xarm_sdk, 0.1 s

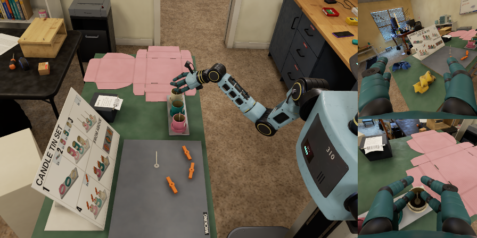R 501 -576 113, 75 -34 -56, -41 -91 1, 12, tips 19 -14 131, 19 14 131, -19 14 131, -19 -14 131. L 381 308 286, 82 -55 -16, -58 -78 -24, 112, tips 19 66 131, 19 -66 131, -19 -66 131, -19 66 131. Base. Camera 557 478 920, -5 -71 -70, -100 3 5
right.set_servo_cartesian([501.3, -575.9, 113.4, 178.7, -55.7, -22.9])
right.set_gripper_position(95)
right.move_thumb(18.6, -14.5, 131.1)
right.move_index(18.6, 14.2, 131.0)
right.move_middle(-18.6, 14.3, 131.3)
right.move_ring(-18.6, -14.3, 131.3)
left.set_servo_cartesian([380.9, 307.8, 286.1, -123.1, -73.0, -92.1])
left.set_gripper_position(850)
left.move_thumb(18.6, 66.1, 131.0)
left.move_index(18.6, -66.1, 131.0)
left.move_middle(-18.6, -66.1, 131.0)
left.move_ring(-18.6, 66.2, 131.0)
base.move(0.0, 0.0, 0.0)

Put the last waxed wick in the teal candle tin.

right.set_gripper_position(123)
right.move_thumb(18.6, -15.7, 131.1)
right.move_index(18.6, 15.6, 131.0)
right.move_middle(-18.6, 16.2, 131.4)
right.move_ring(-18.6, -16.1, 131.5)
left.set_servo_cartesian([380.9, 307.8, 286.1, -122.9, -73.0, -92.3])
base.move(-0.1, 0.0, 0.0)
